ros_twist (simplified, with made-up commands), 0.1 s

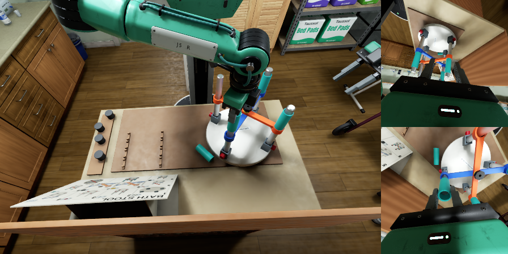R 595 29 317, 1 -1 -100, -78 62 -1, 31. L 517 399 315, 8 -64 -76, 99 13 0, 50. Base. Camera 916 -107 766, -54 0 -84, 8 100 -5

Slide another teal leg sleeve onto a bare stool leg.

right_twist: {linear: {x: 0.001, y: 0.002, z: -0.114}, angular: {x: 0.00, y: 0.00, z: 0.00}}
right_gripper: {position: 0.026}
left_twist: {linear: {x: 0.000, y: 0.000, z: 0.000}, angular: {x: 0.00, y: 0.00, z: 0.00}}
left_gripper: {position: 0.050}
cmd_vel: {linear: {x: 0.000, y: 0.000}, angular: {z: 0.00}}
